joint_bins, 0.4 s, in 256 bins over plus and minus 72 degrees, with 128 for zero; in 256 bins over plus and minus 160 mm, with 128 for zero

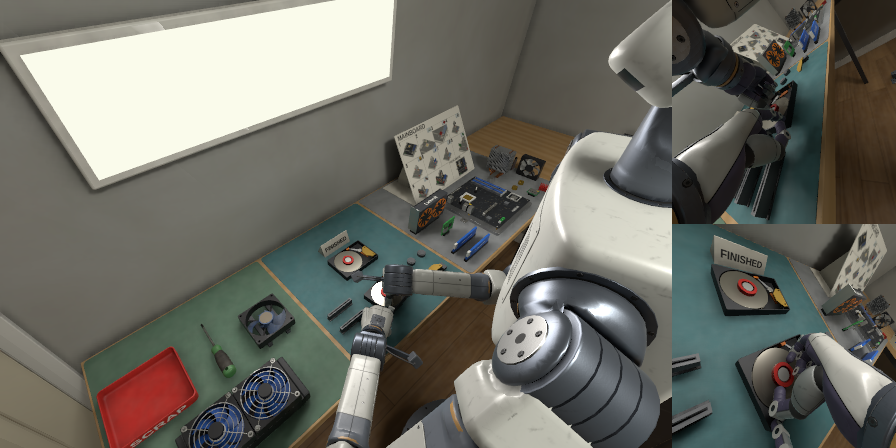R joints -2 -1 -34 100 -39 -102 92, 399 -116 17, 1 1 -100, 43 -90 -1, 26, tips 16 19 107, 16 75 108, 6 44 71, -10 41 63, -22 40 57. L joints 28 39 -81 104 36 -20 -7, 359 -1 10, 16 -23 -96, -25 93 -27, 0, tips 33 -78 95, 29 -110 121, 5 -41 64, -10 -38 59, -22 -37 55. Torso joints 840. Base. Camera 161 446 837, 45 -60 -66, -82 -57 -4

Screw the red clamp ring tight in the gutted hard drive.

127 158 115 146 154 160 89 70 128 128 128 128 128 128 128 128 128 128 128 129 127 128 129 128 128 128 128 128 128 128 0 128 128 128 128 128 128 128 128 128 128 128 128 128 128 128 128 128 128 128
